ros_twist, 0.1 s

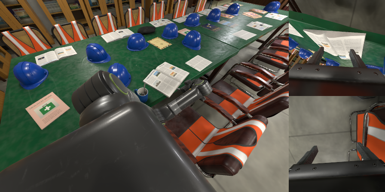R 505 -393 101, 0 0 -100, 0 100 0, 110. L 591 295 126, 30 63 -72, -95 10 -31, 72. Camera 97 58 666, 33 48 -81, 83 -56 0

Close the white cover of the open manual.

right_twist: {linear: {x: 0.000, y: 0.000, z: 0.000}, angular: {x: 0.00, y: 0.00, z: 0.00}}
right_gripper: {position: 0.110}
left_twist: {linear: {x: 0.000, y: -0.015, z: -0.002}, angular: {x: 0.10, y: -0.07, z: 0.06}}
left_gripper: {position: 0.072}
